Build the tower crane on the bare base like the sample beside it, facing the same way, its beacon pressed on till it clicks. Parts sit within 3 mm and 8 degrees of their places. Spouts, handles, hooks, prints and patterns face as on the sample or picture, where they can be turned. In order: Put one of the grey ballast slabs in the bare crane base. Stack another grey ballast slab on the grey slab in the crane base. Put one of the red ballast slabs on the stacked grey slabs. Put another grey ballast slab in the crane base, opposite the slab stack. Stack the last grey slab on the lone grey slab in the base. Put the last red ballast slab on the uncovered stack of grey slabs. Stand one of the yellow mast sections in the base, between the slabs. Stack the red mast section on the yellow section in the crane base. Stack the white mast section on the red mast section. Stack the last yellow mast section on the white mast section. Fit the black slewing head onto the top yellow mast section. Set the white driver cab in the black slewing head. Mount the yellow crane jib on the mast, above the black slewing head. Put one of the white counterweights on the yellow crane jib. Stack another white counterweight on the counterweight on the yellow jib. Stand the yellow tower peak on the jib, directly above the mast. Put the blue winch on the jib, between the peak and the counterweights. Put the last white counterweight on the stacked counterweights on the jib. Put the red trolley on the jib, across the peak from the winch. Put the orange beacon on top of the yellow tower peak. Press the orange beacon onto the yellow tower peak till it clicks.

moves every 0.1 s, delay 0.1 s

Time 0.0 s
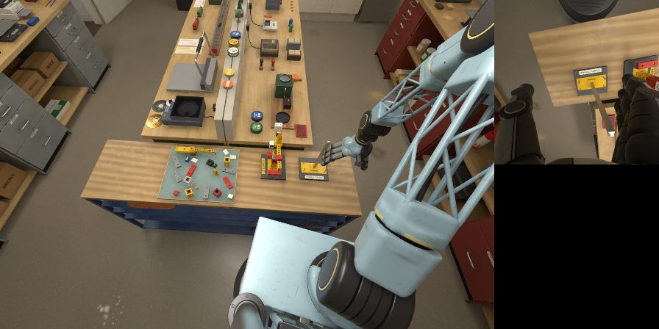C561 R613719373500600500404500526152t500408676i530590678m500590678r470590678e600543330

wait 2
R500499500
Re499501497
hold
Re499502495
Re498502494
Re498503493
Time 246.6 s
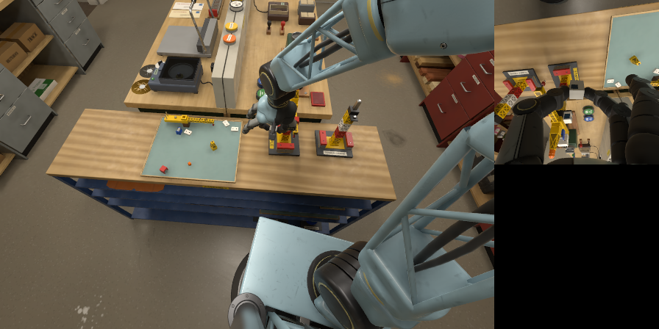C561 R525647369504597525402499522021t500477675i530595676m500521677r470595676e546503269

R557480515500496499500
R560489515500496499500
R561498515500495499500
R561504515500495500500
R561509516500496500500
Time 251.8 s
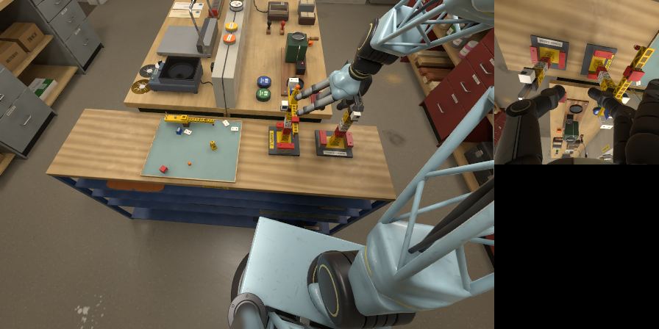C561 R568641387496597524401499488042t500466676i530623658m500532678r470622659e554505278

R437500499497484500500
R437501499497484500500
R437505500497483499500
R438510502497483499500
R440515505497484499500
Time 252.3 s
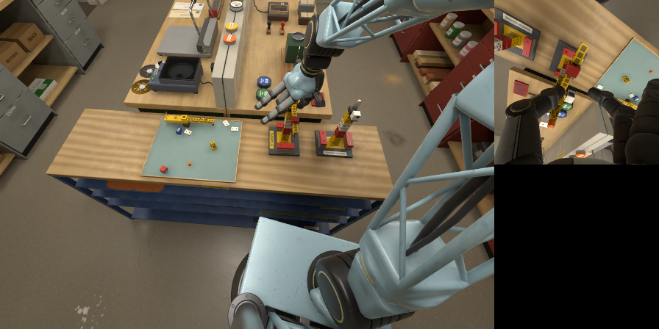C561 R533642386492598516409500458042t500466676i530623659m500532678r470622659e547506283

R443522512498484500500e478513532
R445527518498483500500
R446528521498483499500
R447527522498484498500
R447526523499484499500
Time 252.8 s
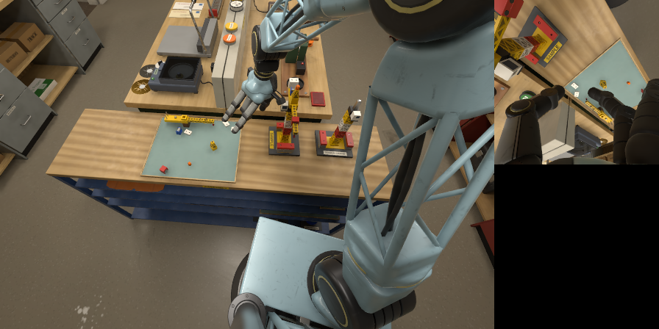C561 R504654393491599509425499434043t500466676i530623659m500532678r470622659e537514299

R446525523499484499500e472528536
R446524523499484498500e469530534
R445524523499483498500e470532533
R445524523500483498500e470535531
R445523522500484498500e469537529
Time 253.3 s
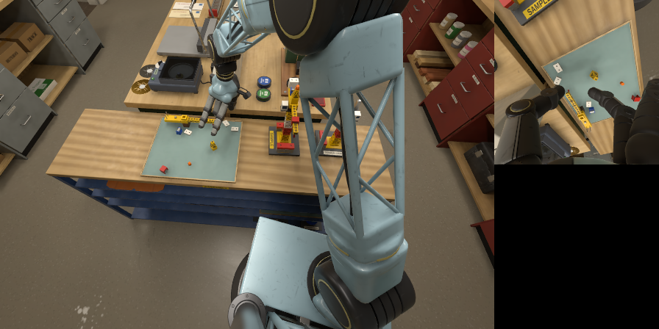C561 R471669407494600502452499412043t500466676i530623659m500532678r470622659e517534323

R445523522500484498500e469540527
R445523522500484498500e468544525
R447524522500485498500e468547523
R448523521501487499500e468548520
R450522520501490499500e469549517
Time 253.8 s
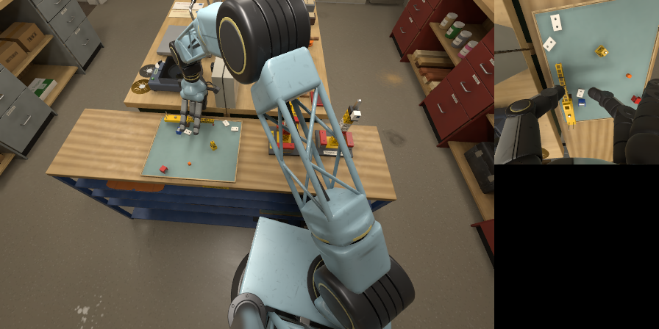C561 R442682419499600499480499402043t500466676i530623659m500532678r470622659e499560337

R453521519501492499500e471551514
R456521517501494500500e473552512
R461521516501496500500e476553509
R467519514e479550507
R477517510501499501500e486538504
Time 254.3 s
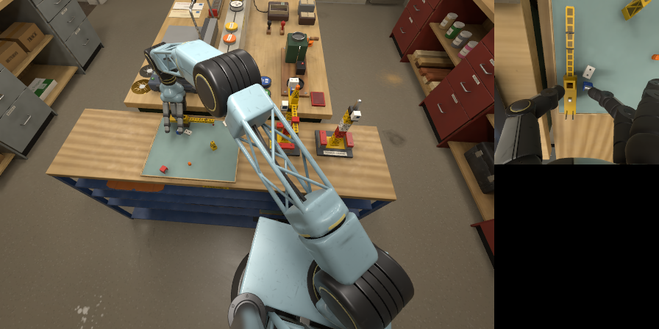C561 R417694428501600499492499400043t500466676i530623659m500532678r470622659e484590343

R487512505
R495505502
hold
hold
R501504502
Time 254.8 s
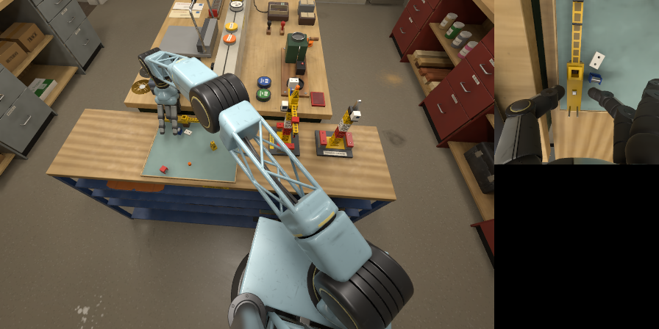C561 R412699430500600500493500400043t500466676i530623659m500532678r470622659e482596344

R501510504501500500500
R501515503
R501516501
R501513500
R500509500t500501500i500502498m500499500r500502498
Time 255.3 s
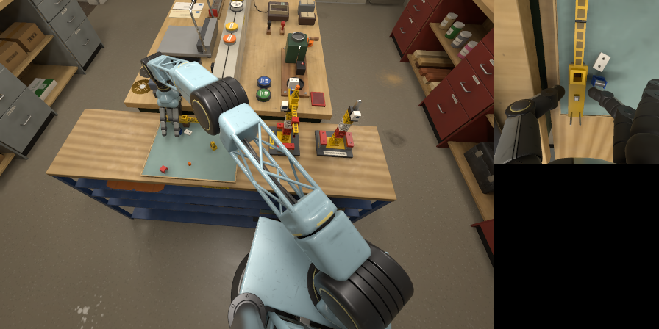C561 R413705431500600500493500400043t500466676i530623659m500532678r470622659e481601345

Rt500505500m500496500
R500500500
Rt500505500m500496500r500503497
Rt500505500m500496500
Rt500505500m500496500
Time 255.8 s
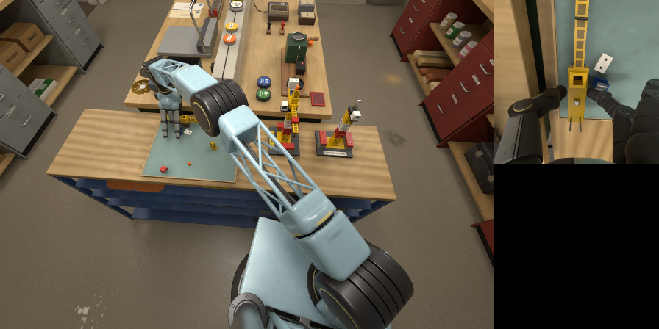C561 R412707431500600500493500400035t500470676i530622659m500528678r470621660e481602345

Rt500501500m500500501
Rt500506498i500501499m500490497r500502498
Rt500513495i500498502m500479492r500499501
Rt500518493i500494505m500471488r500495504
Ri500492507r500493505
R500493500t500518494i500491506m500472489r500492506
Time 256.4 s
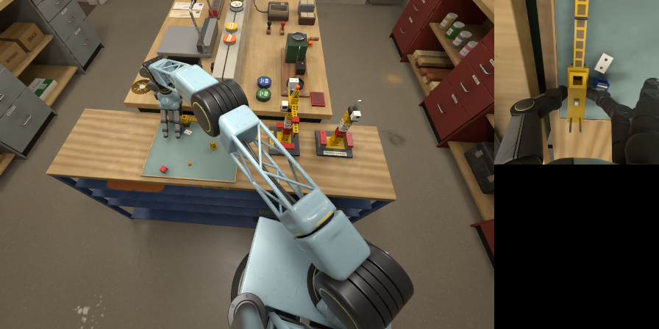C561 R412707431500600500493501400028t500474675i530618663m500525677r470617663e481602345

R501487499i500493505r500492506
R506483498i500493505r500492505
R513481496i500492505r500495504
R523478493i500495503r500498501e521459500
R532473490i500499500r500497502e529450500
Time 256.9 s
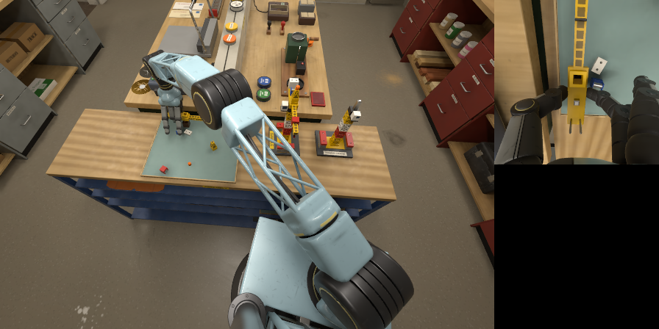C561 R418698429500600501493501400028t500474675i530604672m500525677r470607671e487589344

R540468488i500498501r500497501e537445499
R543464485e539445496
R546463483i500495503r500498501e537446490
R547463483r500495502e535448484
R548462482e534451482
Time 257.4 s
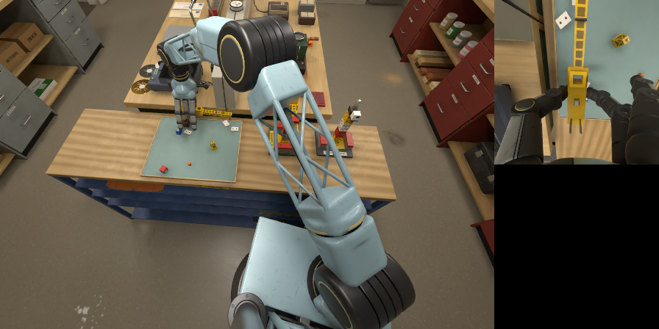C561 R441680422499600502493502400028t500474675i530601674m500525677r470602673e506558340

R548462482e534455480
R548462481r500495502e533457477
R547462480e532460475
R546462478e531462472
R545462477e530465469
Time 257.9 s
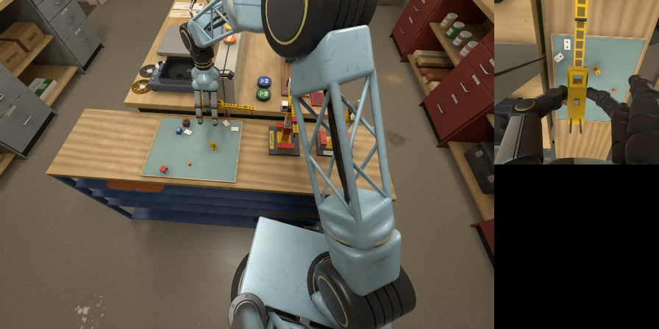C561 R467660411499600502493502400028t500474675i530600675m500525677r470595676e525534326

R545462476e529466467
R544463475e527468465
R544464474e526470462
R544464473e525473460
R546467473e524476459
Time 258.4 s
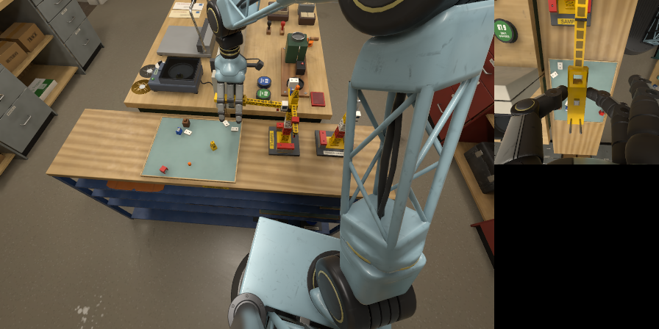C561 R491640397500600502493502400028t500474675i530600675m500525677r470595676e541516305

R549470474e522479459
R553476478e520482462
R557481482
R559488488
R561493494499501500500
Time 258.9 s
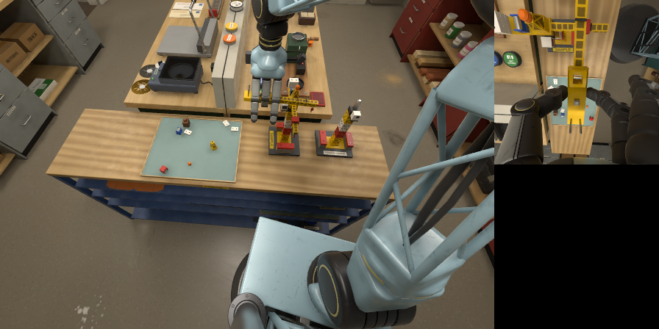C561 R520628385500600502493502400028t500474675i530600675m500525677r470595676e552507285

R563499499
R562502502
R549503504
R531503504
R519502503
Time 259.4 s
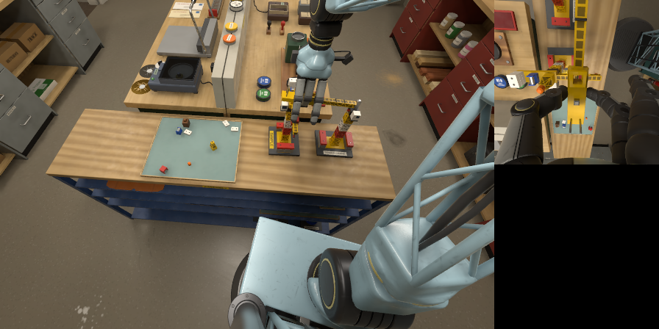C561 R548629386499600501492501400028t500474675i530600675m500525677r470595676e558506283

R517502502
R518502502
R519502502e512501503
R519502503e517502503
R521502503e519502504
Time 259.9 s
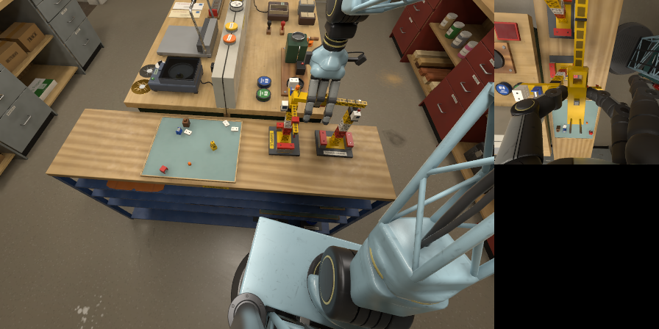C561 R558631387500600501492501400028t500474675i530600675m500525677r470595676e563507284

R521503503e519503504
R521503504e520503504
R522504504e520504505
R522503504e519504504
R524504504e521505504
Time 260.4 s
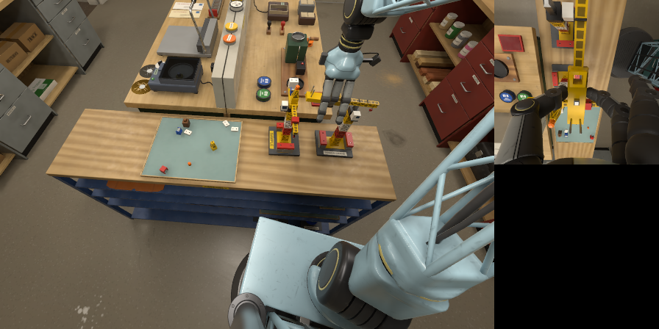C561 R569632389500600501492501400028t500474675i530600675m500525677r470595676e572508286

R529506505e527507506
R534507506e531509506
R537508507e533510506
R540509509e536513508
R541510510e538515508
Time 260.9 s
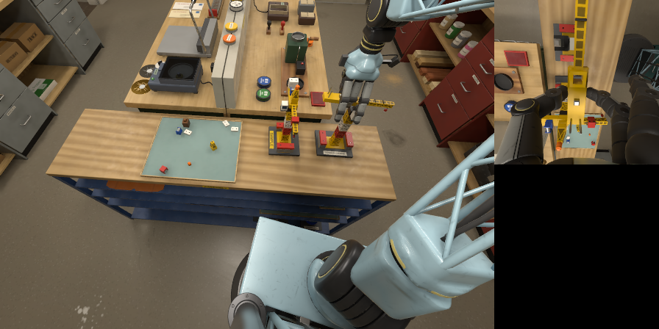C561 R586636392499600501492501400028t500474675i530600675m500525677r470595676e587512289

R533509508e533514505
R520506504500500499500e525511503
R508502501
hold
hold
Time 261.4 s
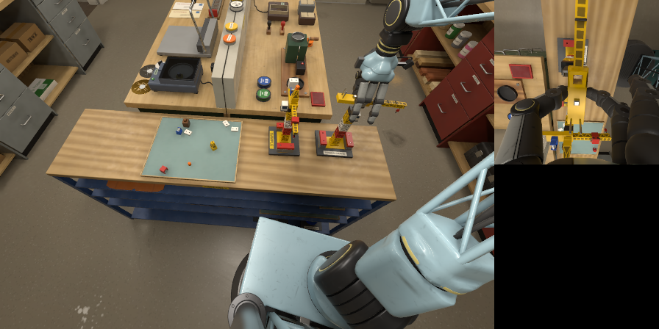C561 R599640395500600501492501400028t500474675i530600675m500525677r470595676e602518292

hold
R499501505500500498500
R498502510500500497500
R497503514500500495500
R497503514501500494500
